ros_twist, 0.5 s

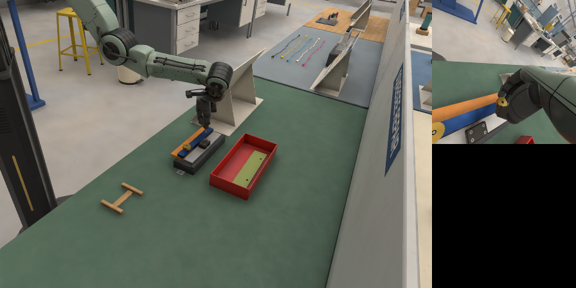R 544 -270 102, 5 -5 -100, 18 98 -4, 19, tips 20 37 148, 31 76 150, 8 75 150, -13 51 68. Base. Camera 118 -1179 712, 38 72 -57, 91 -41 10

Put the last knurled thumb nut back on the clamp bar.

twist: {linear: {x: 0.020, y: 0.006, z: -0.018}, angular: {x: 0.10, y: 0.10, z: 0.11}}
gripper: {position: 0.004}
thumb: {thumb_x: 0.000, thumb_y: 0.000, thumb_z: 0.000}
index: {index_x: 0.000, index_y: 0.000, index_z: 0.000}
middle: {middle_x: 0.000, middle_y: 0.000, middle_z: 0.000}
ring: {ring_x: 0.000, ring_y: 0.000, ring_z: 0.000}
cmd_vel: {linear: {x: 0.000, y: 0.000}, angular: {z: 0.000}}
